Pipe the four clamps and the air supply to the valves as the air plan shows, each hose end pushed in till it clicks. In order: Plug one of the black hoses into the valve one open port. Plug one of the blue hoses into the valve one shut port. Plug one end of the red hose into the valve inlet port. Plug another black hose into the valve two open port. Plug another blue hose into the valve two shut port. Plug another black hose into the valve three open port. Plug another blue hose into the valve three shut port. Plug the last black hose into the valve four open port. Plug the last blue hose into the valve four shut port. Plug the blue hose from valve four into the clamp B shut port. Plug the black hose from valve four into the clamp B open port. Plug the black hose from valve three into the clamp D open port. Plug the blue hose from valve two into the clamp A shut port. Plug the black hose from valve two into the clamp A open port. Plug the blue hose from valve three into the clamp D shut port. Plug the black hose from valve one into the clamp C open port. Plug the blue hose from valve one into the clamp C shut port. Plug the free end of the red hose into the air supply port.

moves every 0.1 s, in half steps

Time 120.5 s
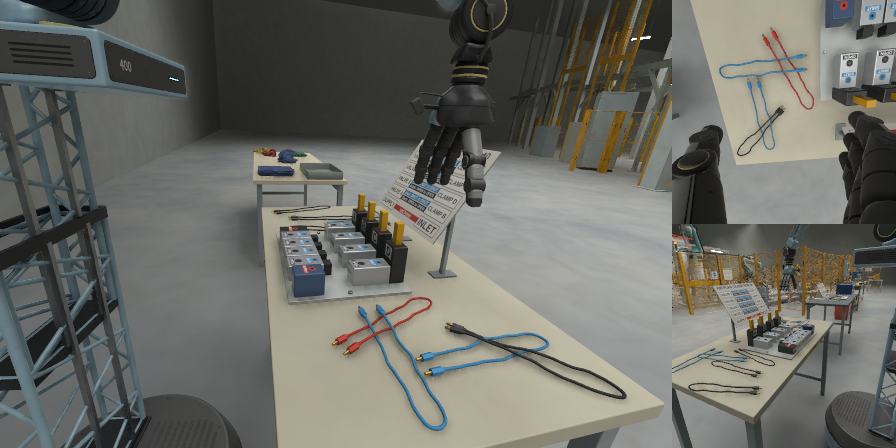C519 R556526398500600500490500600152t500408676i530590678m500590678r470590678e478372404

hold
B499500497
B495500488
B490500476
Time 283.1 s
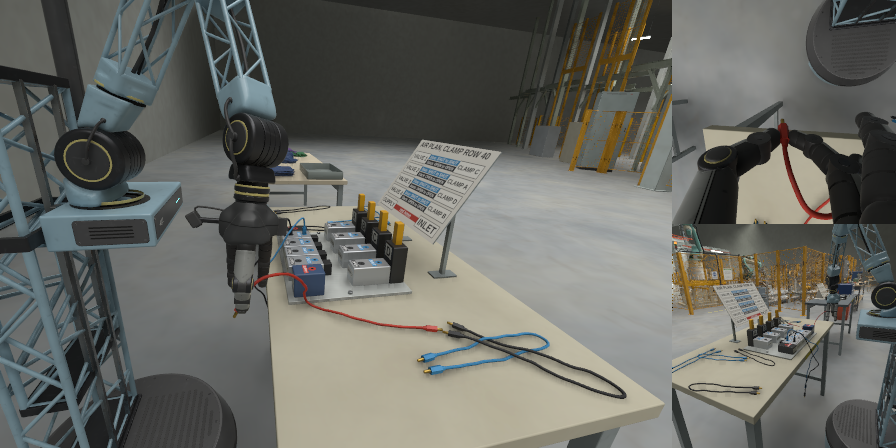C519 R462575370494598481481517597006t500485675i530598676m500513677r470601674e419416436

R556378511e422466514
R558378511502500500500e432474508
R560378511502500498500
R558378513500502498500
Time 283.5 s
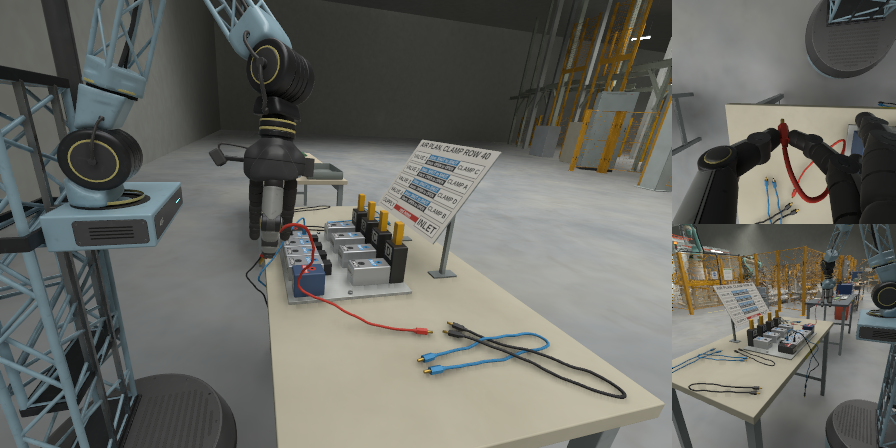C519 R474549373496598483481516597006t500485675i530598676m500514677r470601674e402410437

R550378515500506498500
R542382517500514498500
R524388519500528498500
R507394522500542496500
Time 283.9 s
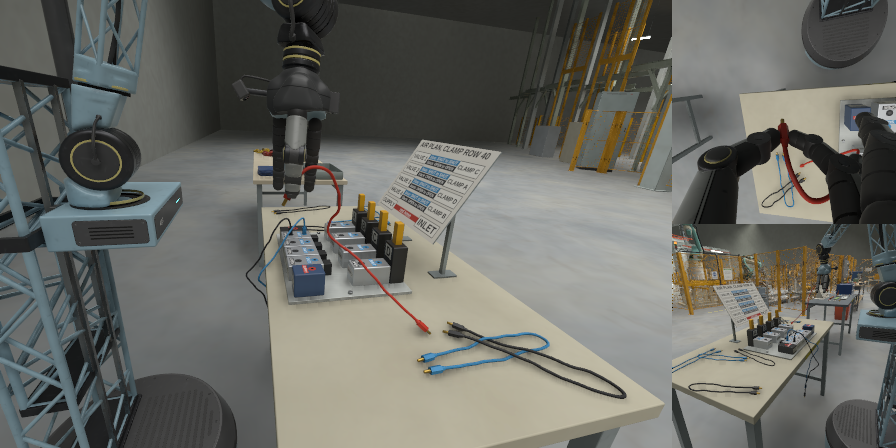C519 R482523376496598483493517598006t500485675i530598676m500513677r470601674e391406435

R487406524500554496500
R471418527500564496500
R465432531500568496500
R461446535500568496500
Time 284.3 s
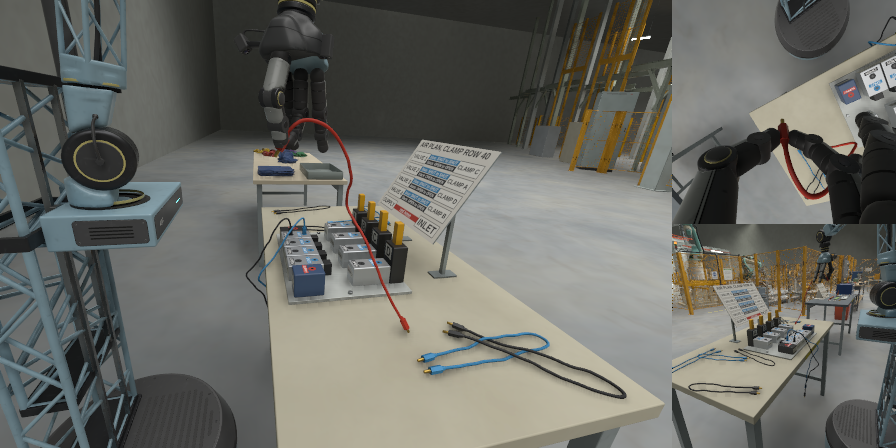C519 R478507381494599485531516594006t500485675i530598676m500514677r470601674e377404430

R461454535498566498500
R463462541498564498500
R465472547496564498500
R465480551496564500500
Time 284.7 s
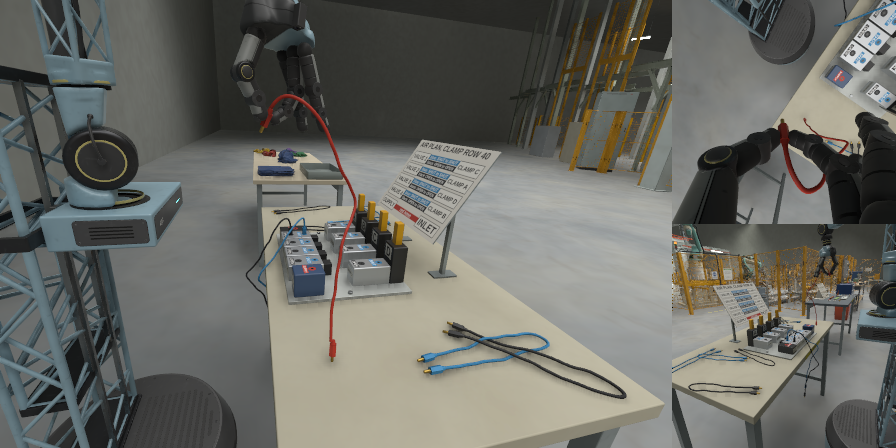C519 R468497391489599487576516563006t500485675i530598676m500514677r470601674e366404424

R467486555494562500500
R467494561494562500500
R467498563492560500500
R467500563492560500500e482502486
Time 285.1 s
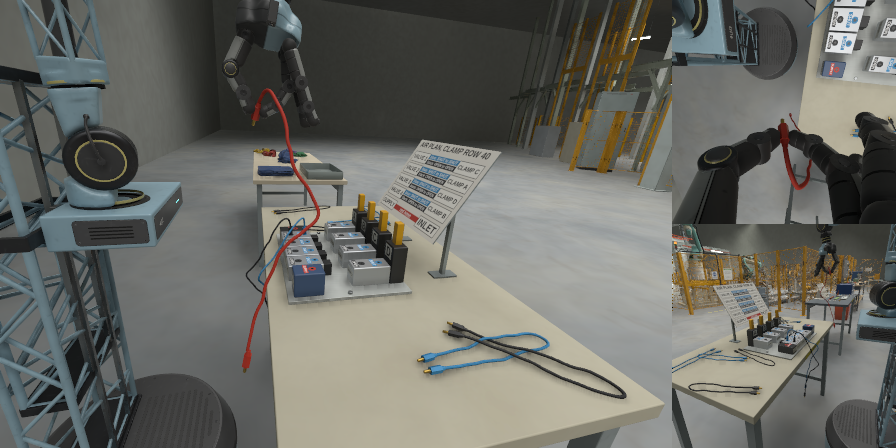C519 R461495403485598488596518522006t500485675i530598676m500514677r470601674e359404421

R470502565490560500500
R470502565488560502500
R468504565486560502500
R468504567484560500500
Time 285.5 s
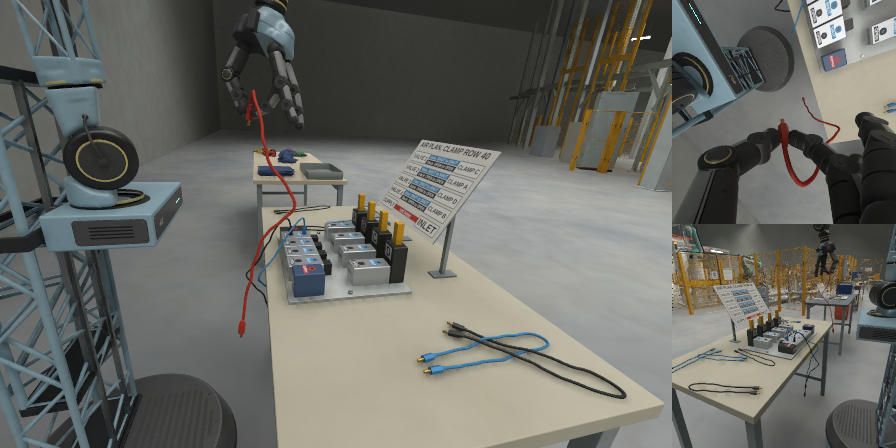C519 R454496417479597487595518476006t500485675i530598676m500514677r470601674e356404420

R468502567482560500500
R468504573480558500500
R468508585476552501500
R464512597476546501500
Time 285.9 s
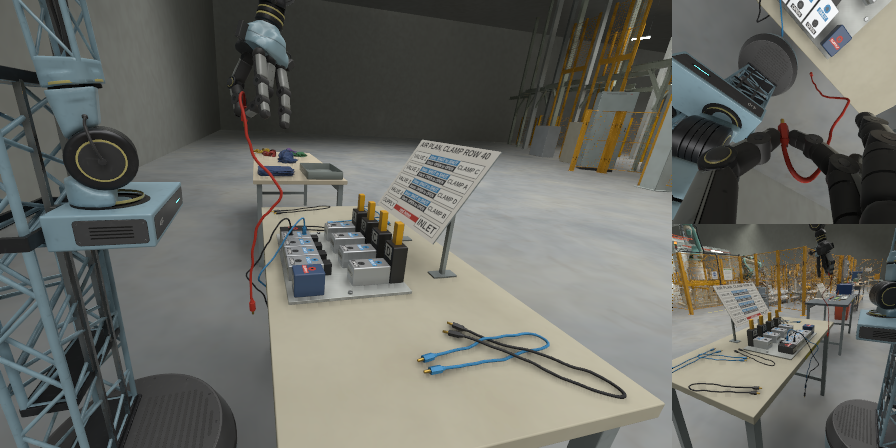C519 R447497433473594482577510436006t500485675i530598676m500514677r470601674e356404422

R465518609476536497500
R467524619478524497500
R471526625482510494500
R473530629486502494500
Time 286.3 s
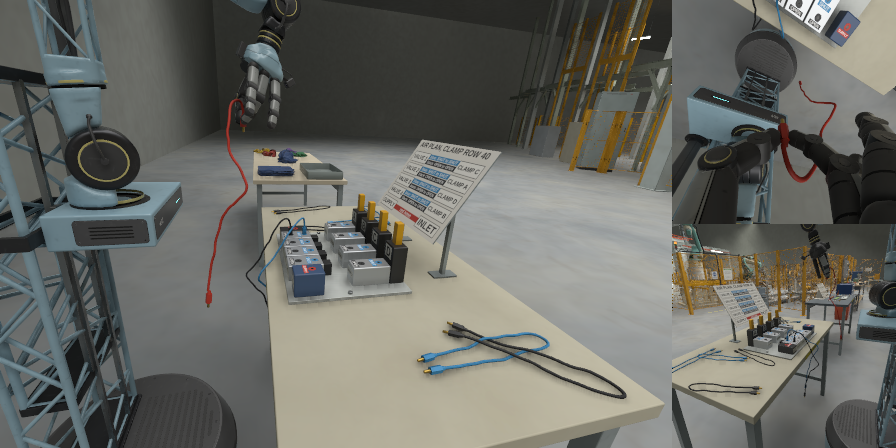C519 R440502458472591471563495423006t500485675i530598676m500514677r470601674e361403427

R473530631
R475532629
R475534627
R477538623
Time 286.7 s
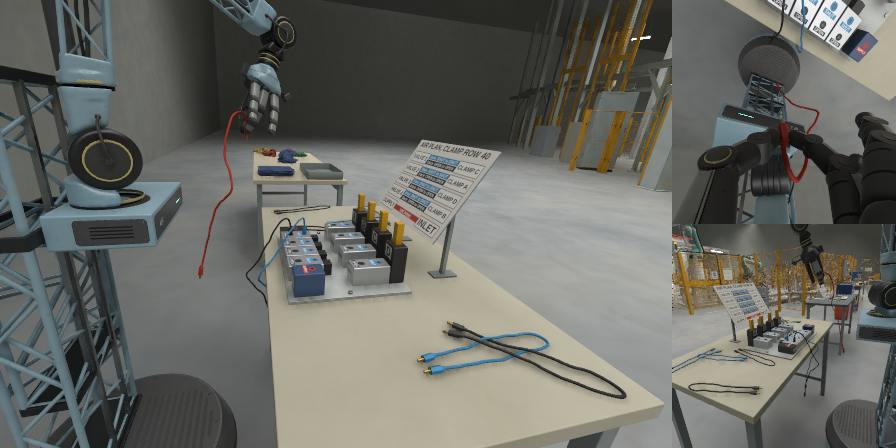C519 R434509485473591467563491423006t500485675i530598676m500514677r470601674e371404438

R485550608
R492566588
R502582566
R511596548
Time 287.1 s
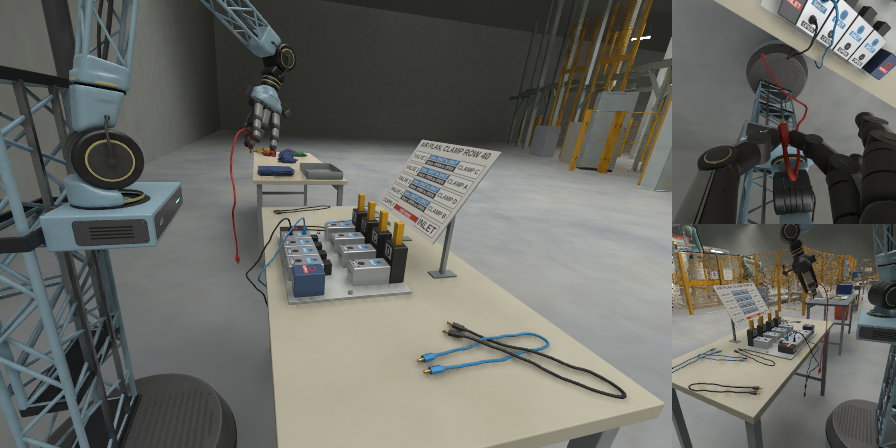C519 R431520504473590467563491423006t500485675i530598676m500514677r470601674e382406451

R529608529502500500500e554524569
R546610519
R566602516
R582590518
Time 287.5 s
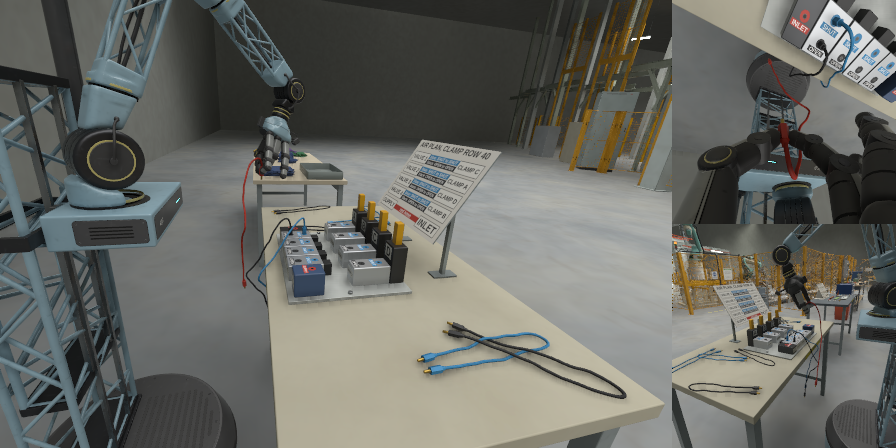C519 R440545511472590467563491423006t500485675i530598676m500514677r470601674e396413467

R594578520
R601568524
R593562520
R576560516
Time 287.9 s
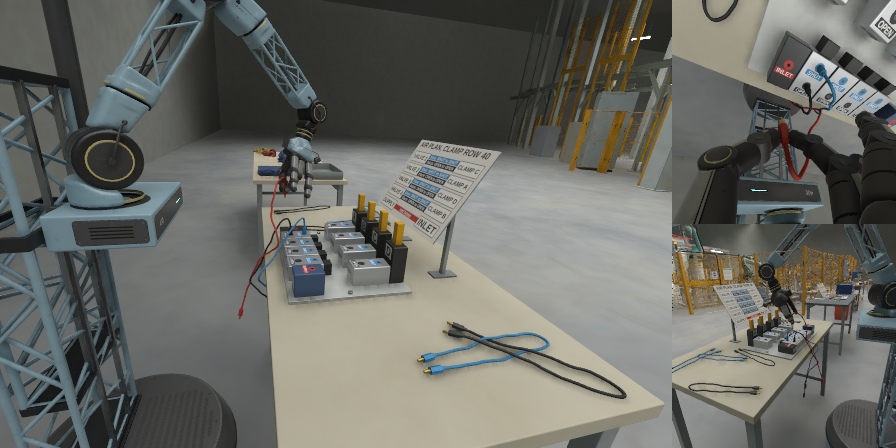C519 R459560516472590467563492423006t500485675i530598676m500514677r470601674e413424479

R554558511
R536556505
R520554502
R508548500
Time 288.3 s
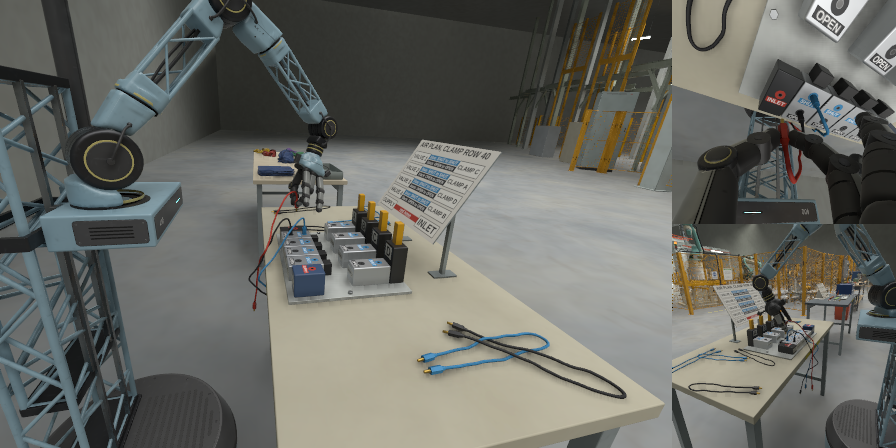C519 R467571518472590467563492423006t500485675i530598676m500514677r470601674e421432486

R502540500
R500532498
R500522498
R500514498
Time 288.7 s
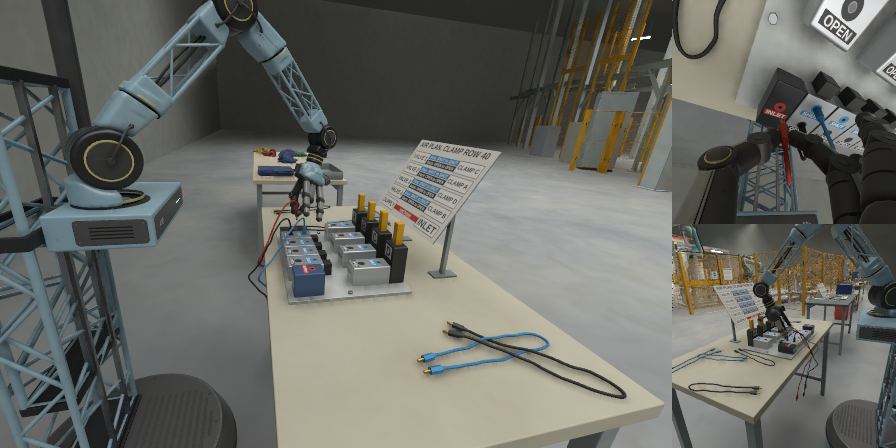C519 R468580518473591468563492423006t500485675i530598676m500514677r470601674e424435488

R500506500
hold
hold
hold
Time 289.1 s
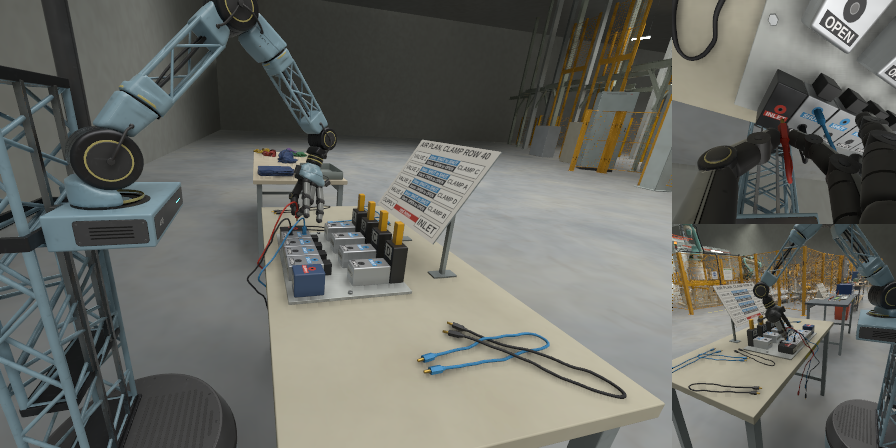C519 R468580518473591468563492423006t500485675i530598676m500514677r470601674e424435489

hold
hold
hold
hold
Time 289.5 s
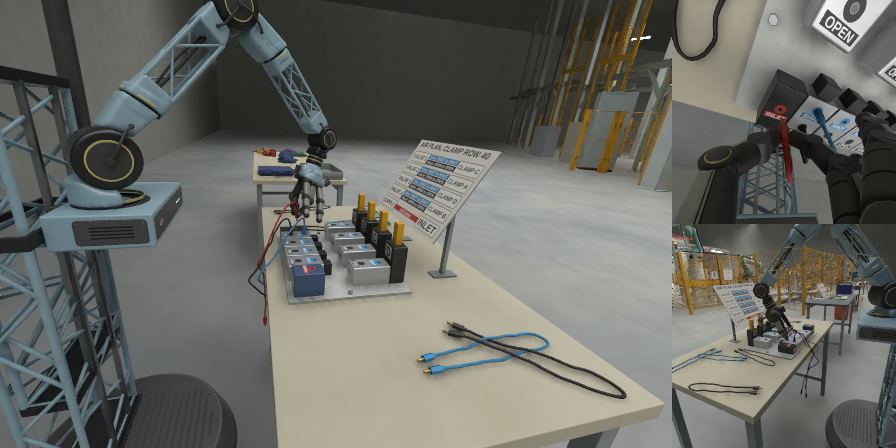C519 R468580518473591468563492423006t500485675i530598676m500514677r470601674e424435489

hold
hold
hold
hold
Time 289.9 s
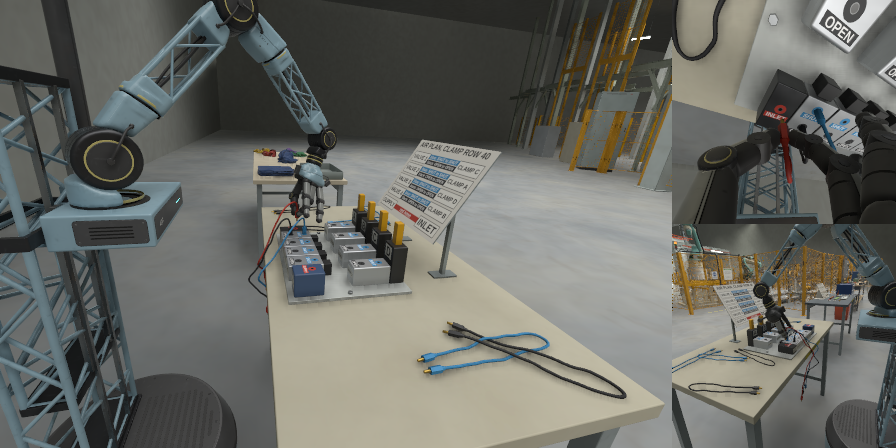C519 R468580518473591468563492423006t500485675i530598676m500514677r470601674e424435489

hold
hold
hold
hold
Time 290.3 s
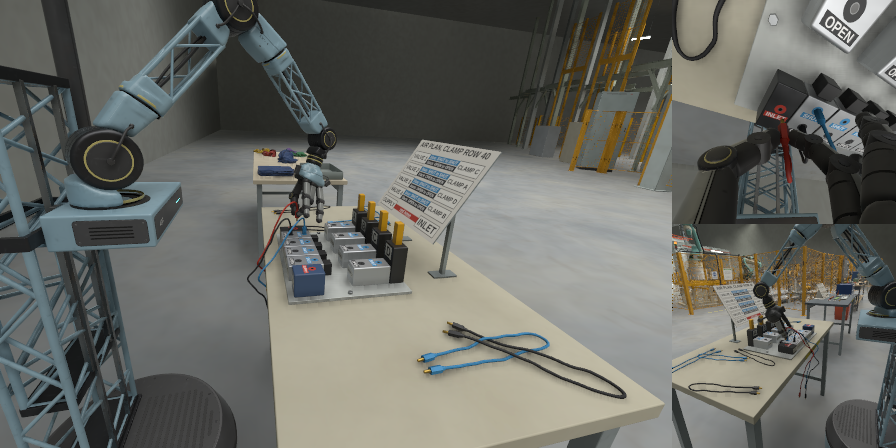C519 R468580518473591468563492423006t500485675i530598676m500514677r470601674e424435489

hold
hold
hold
hold
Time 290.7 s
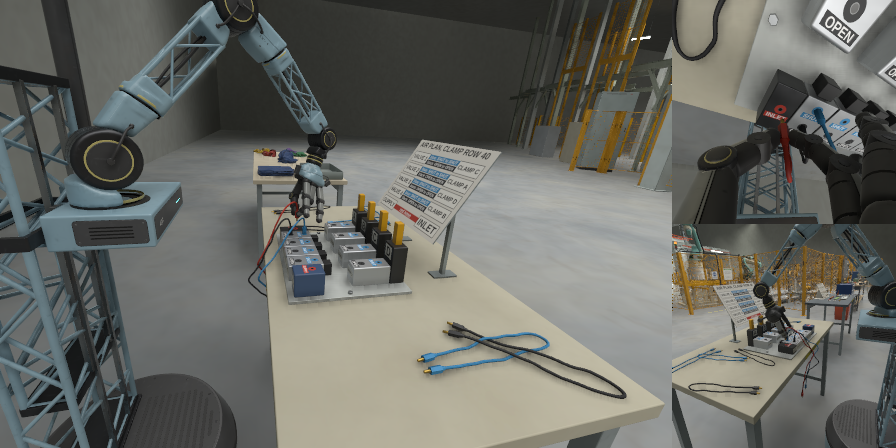C519 R468580518473591468563492423006t500485675i530598676m500514677r470601674e424435489

R500506500
R500514502496498500500
R500518504
R500518504496498502500
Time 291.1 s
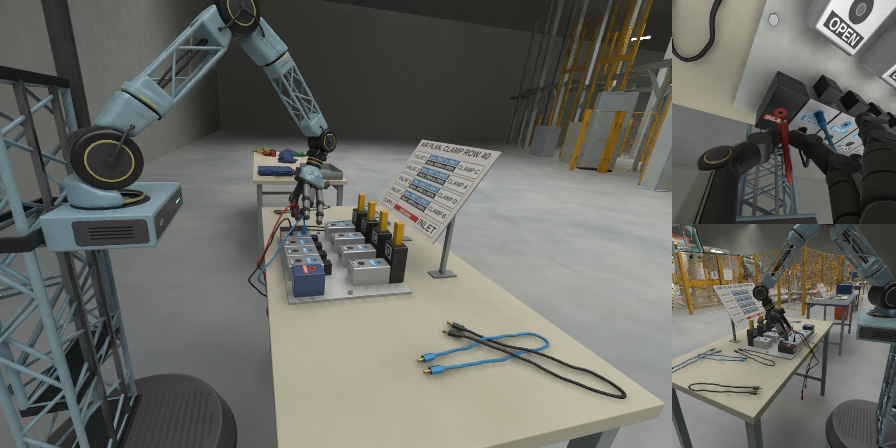C519 R468582518473590466564491424006t500485675i530598676m500514677r470601674e425437491

R500516502496498502500
R500516502496500500500
R496512500
R496508496
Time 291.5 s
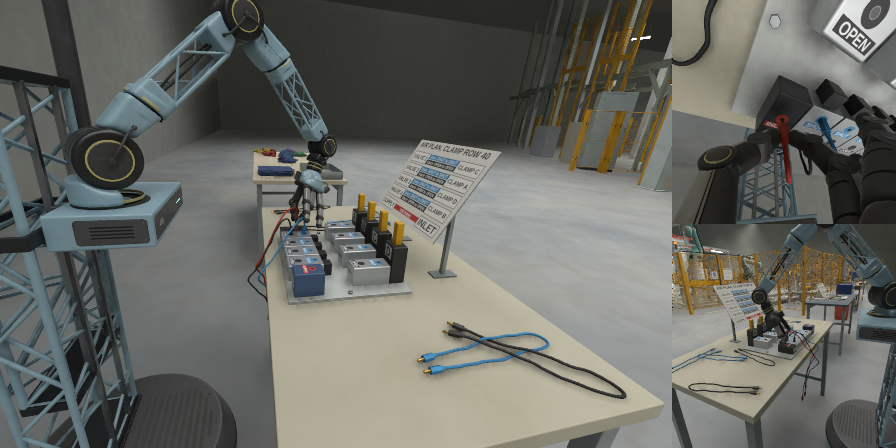C519 R468586519473589464564489424006t500485675i530598676m500514677r470601674e427440494

R496504494
R496504496
R496504496
R498504496
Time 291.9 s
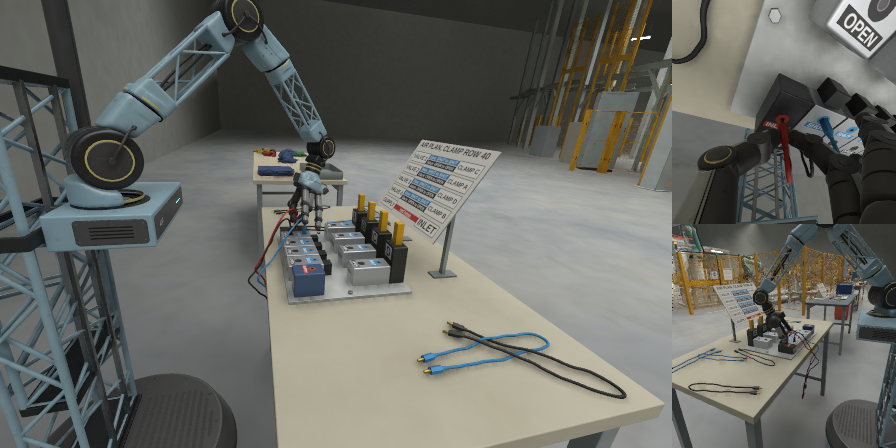C519 R467587518473589464564489424006t500485675i530598676m500514677r470601674e426440494

R500504498
R500506500
R502508502
R502510502
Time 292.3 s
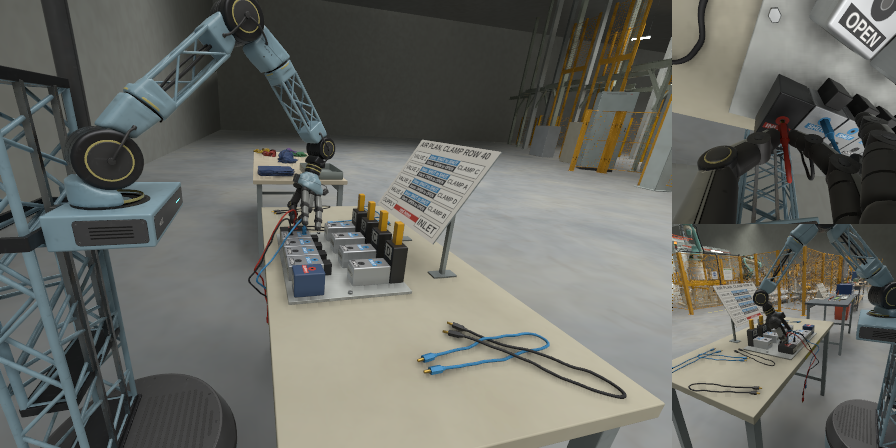C519 R467588518473589464564489424006t500485675i530598676m500514677r470602674e427440494

hold
hold
hold
hold
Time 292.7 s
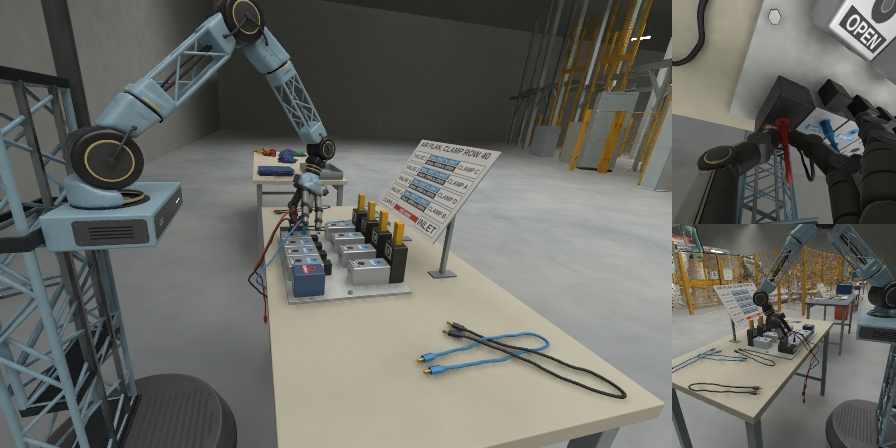C519 R467589518473589464564488424006t500485674i530598676m500514677r470602674e427441494

hold
hold
hold
hold
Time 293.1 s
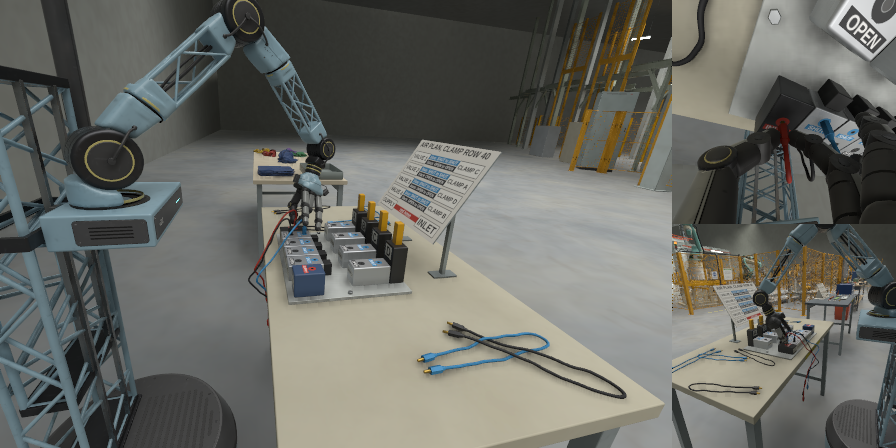C519 R467589518473589464564488424006t500485674i530598676m500514677r470602674e427441494

hold
hold
hold
R500512498
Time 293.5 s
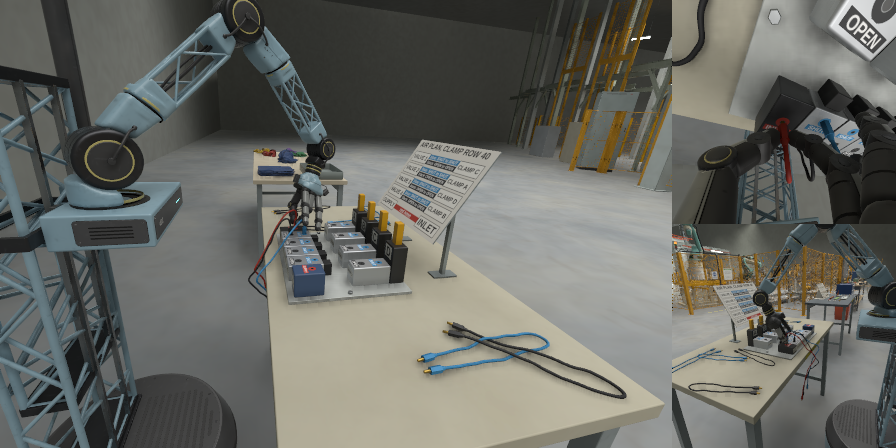C519 R467589518473589464564488424006t500485674i530598676m500514677r470602674e427441494

R498518496
R498520496
R500522498
R500522498
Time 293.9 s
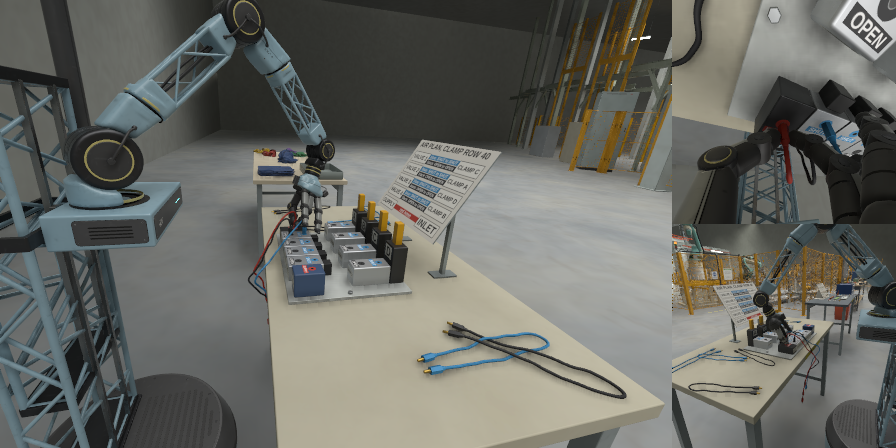C519 R467590518473589463564488424006t500485674i530598676m500514677r470603673e427441495

R500522498
hold
hold
R502516498
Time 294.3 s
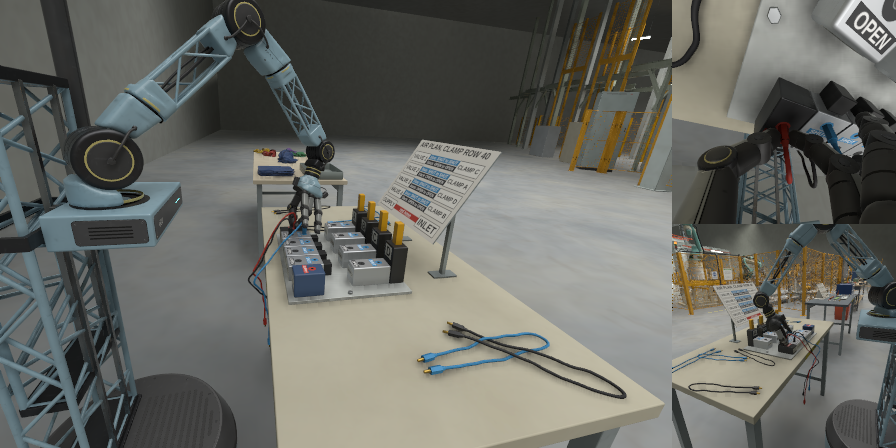C519 R466591518473589463564488424006t500485674i530598676m500514677r470604672e428442495

R502514498502498502500
R502506498
R502500498
R500498498
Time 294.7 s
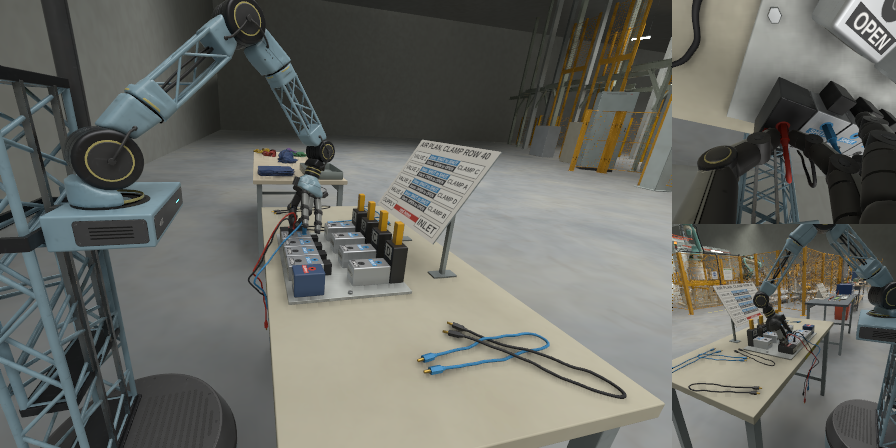C519 R467591518473589463564488424006t500485674i530598676m500514677r470604672e427441495

R500496498
hold
hold
hold
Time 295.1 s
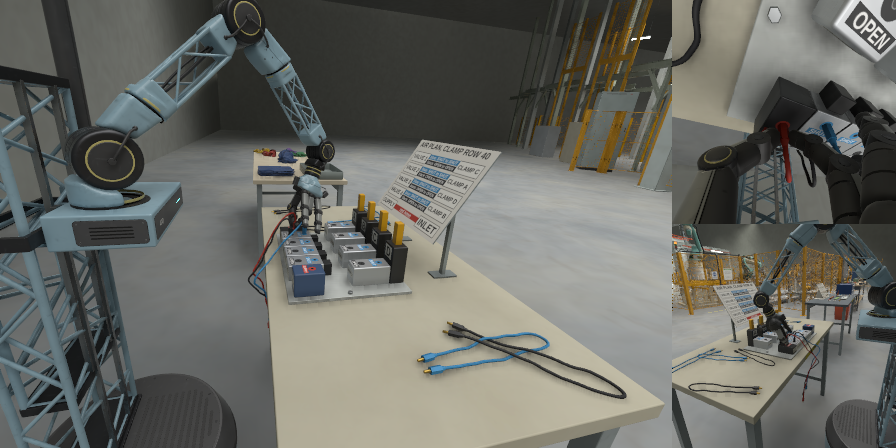C519 R466591518473589464564488424006t500485675i530598676m500513677r470604673e427441495

hold
R500500500500500500500
hold
hold
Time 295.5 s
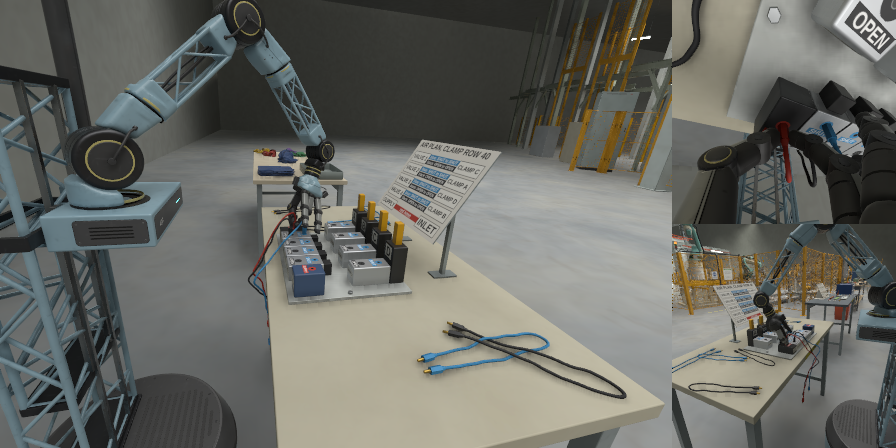C519 R466591518473589463564488424006t500485675i530598676m500513677r470604673e427441495

hold
Rt500529484i500501499m500455470r500503498
R500498498t500522489i500507496m500464479
Rt500505497i500514491m500487493r500513491
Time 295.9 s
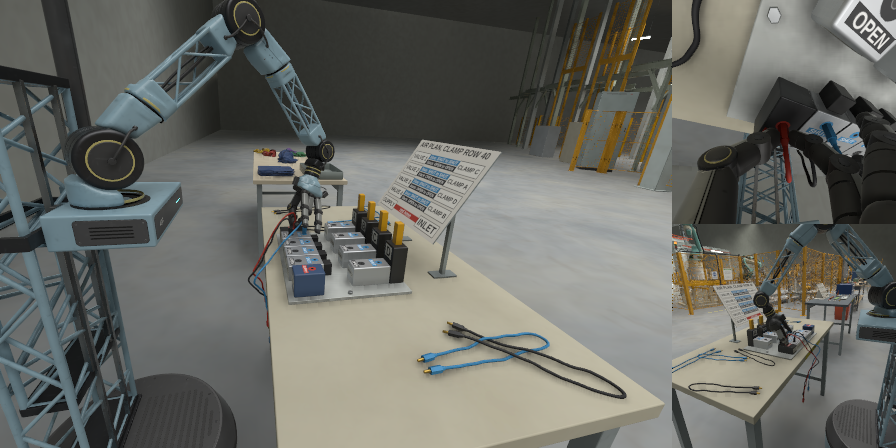C519 R466591518473589463564488424006t500485675i530598675m500513677r470604673e427441495

R502498498t500492501i500516490m500507500r500520485
Rt500490501i500516489m500510501r500517487
R500498500t500490501i500515489m500512501r500509493
Rt500494501m500507501r500504496
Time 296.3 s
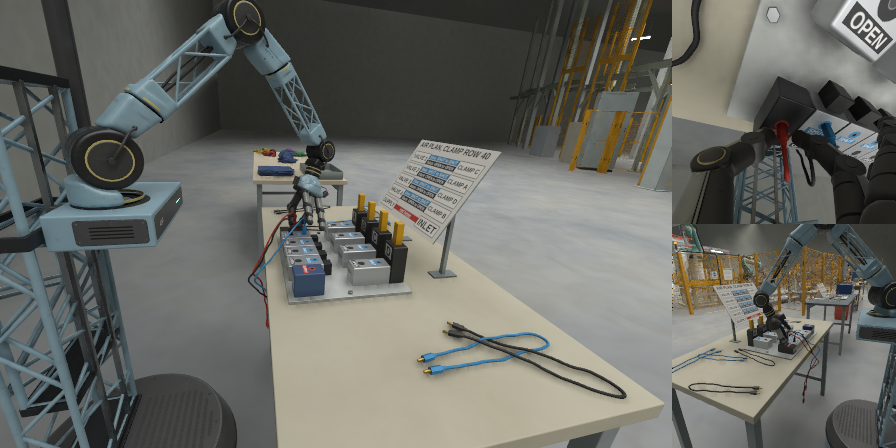C519 R467590517473589463564488424023t500476676i530619662m500522678r470622659e427441495

Rt500498500m500502500
Rm500499500
Rt500501500
R500498500
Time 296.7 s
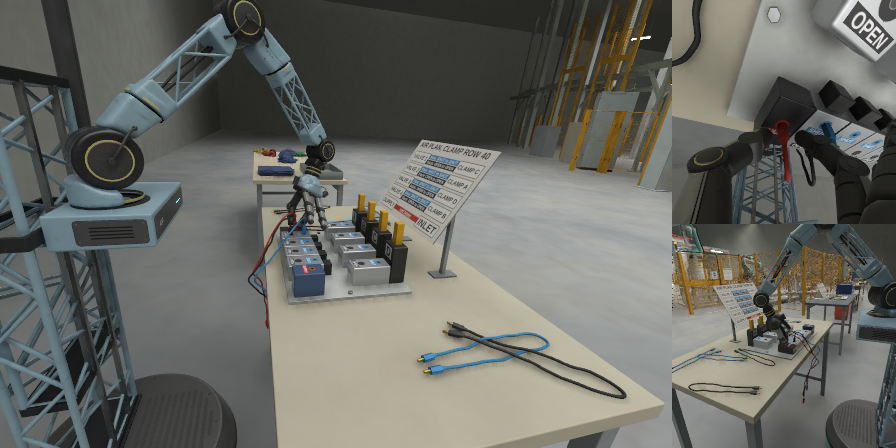C519 R467590517473589464564488424027t500474676i530624657m500524678r470624657e427441495

R502490502
R506480504
R508464508
R512446514
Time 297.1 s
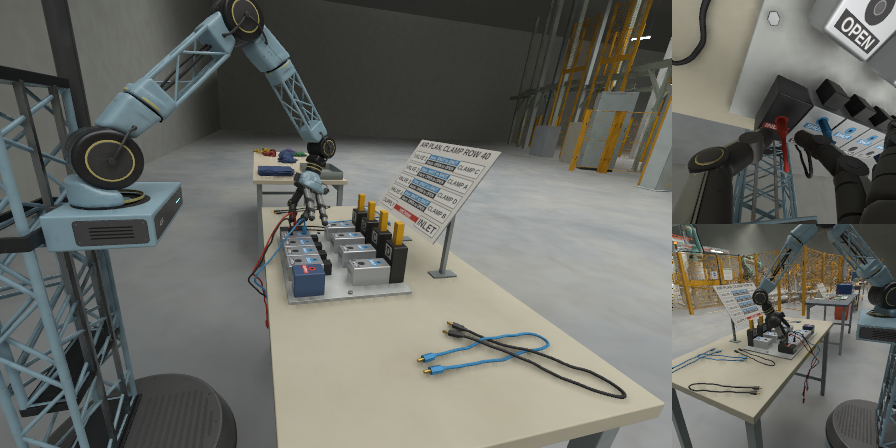C519 R468586518473589464564489424026t500474676i530624657m500524678r470624657e426439494

R515428528
R515418542500500502500
R509408558
R502404568
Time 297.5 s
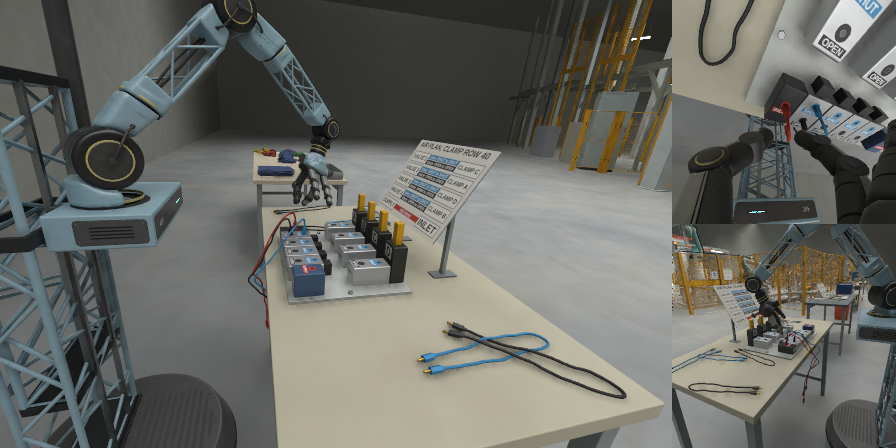C519 R471569527473589464564489424026t500474676i530624657m500524678r470624657e422435492

R492406572
R486414568
R485434554
R489456536
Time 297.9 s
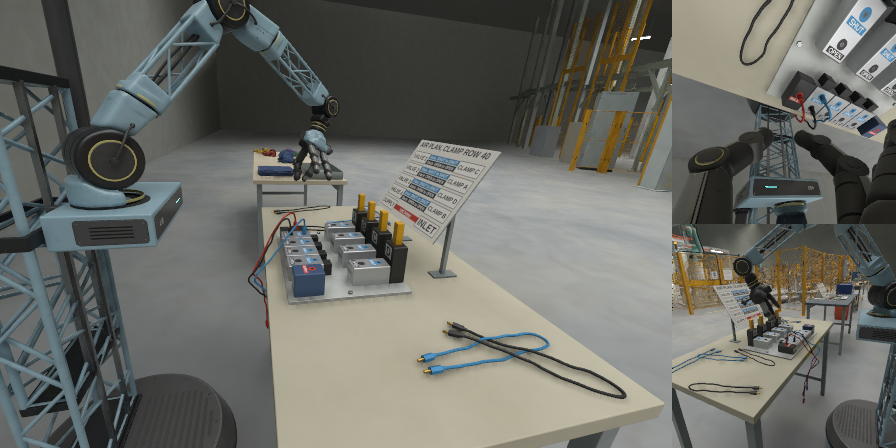C519 R468551541473589464564489424026t500474676i530624657m500524678r470624657e417433493

R494478518
hold
hold
R500500500
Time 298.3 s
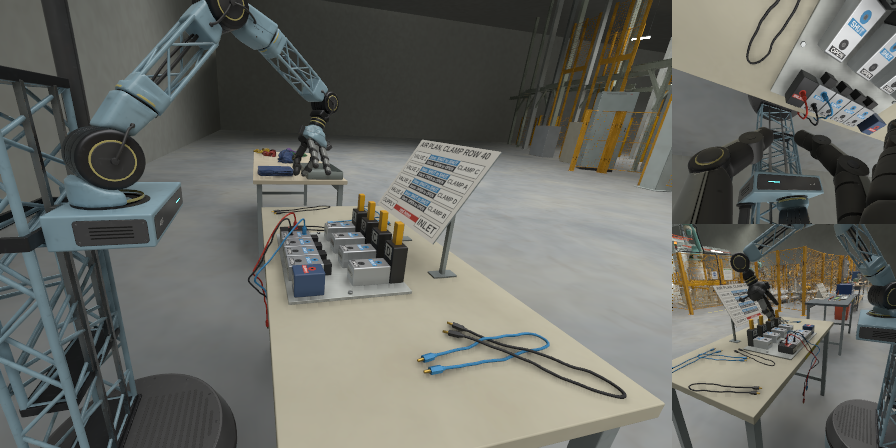C519 R468548543472589464564489424026t500474676i530624657m500524678r470624657e416433493

hold
hold
R500500500t500492503m500508503
Rt500471507m500529506
Rt500451505m500551504
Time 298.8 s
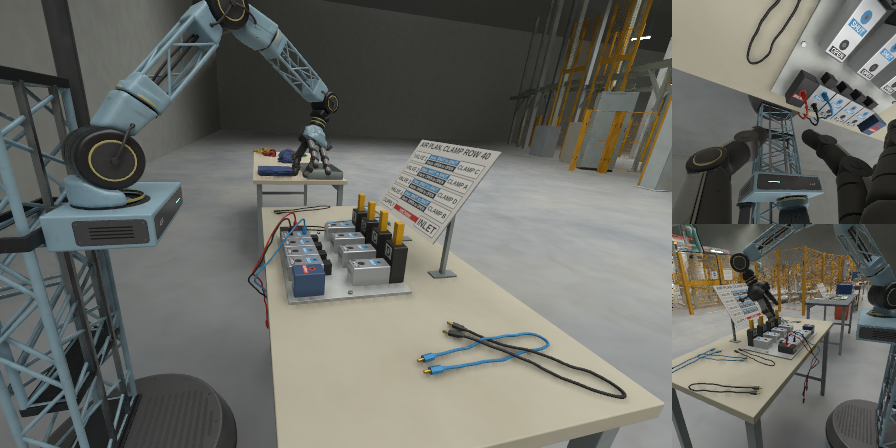C519 R468548543472589464564489424061t500458681i530624657m500542683r470624657e416433493

Rt500446498m500555497
Rt500461495m500538494
Rt500479495
Rt500488496
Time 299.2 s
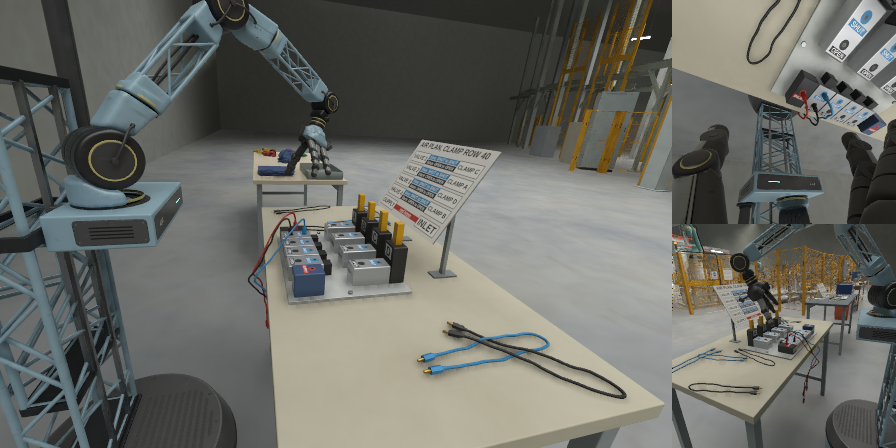C519 R468548543472589464564489424151t500414679i530624657m500588679r470624657e416433493

Rm500502499
R500500500500498500500t500496498m500500499
R496504506504492502500t500502499m500496500
R492508512508484506500t500506499m500493500
